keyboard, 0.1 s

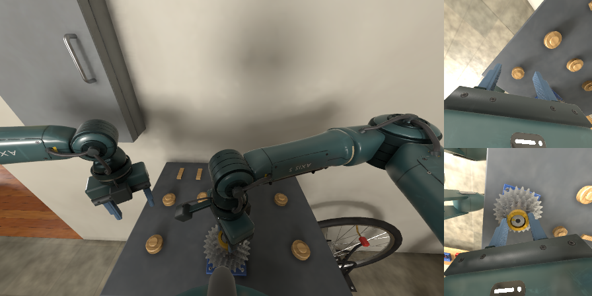R 12 384 177, 0 100 0, -46 0 89, 42. L -227 360 238, 0 100 0, 88 0 48, 67. Base. Head 0 35. Camera 476, 0 58 81, 100 0 0

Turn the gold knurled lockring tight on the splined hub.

R> x14
